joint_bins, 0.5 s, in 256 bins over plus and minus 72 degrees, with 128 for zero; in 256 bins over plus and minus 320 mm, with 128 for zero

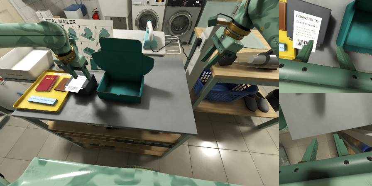R joints 78 37 -50 82 132 -134 -2, 546 -228 225, 0 26 -96, 100 2 1, 41. L joints 118 57 -125 103 117 -80 62, 484 328 139, 9 -1 -100, -5 -100 0, 60. Torso joints 358. Base. Head 6 53. Camera 132 8 526, 59 7 -80, 11 -99 0

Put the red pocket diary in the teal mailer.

128 128 128 128 128 128 128 95 128 128 128 128 128 128 128 139 128 130 153 126 128 128
